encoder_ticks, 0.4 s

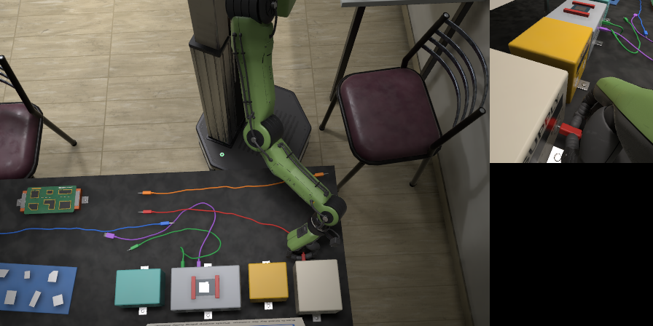R joints 19 35 54 -84 148, 418 -589 26, 34 -29 -89, -87 -45 -19, 0, tips 16 35 106, 18 56 108, 7 45 63, -10 44 56. Torso joints 754. Base. Camera 385 -893 1471, -16 34 -93, 92 40 -2
2261,2448,2661,1090,3732,0,16,35,106,18,56,108,7,45,63,-10,44,56,754,0,0,2048

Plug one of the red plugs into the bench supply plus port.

2276,2451,2637,1108,3722,0,21,55,94,23,38,95,7,45,62,-10,44,56,754,0,0,2048
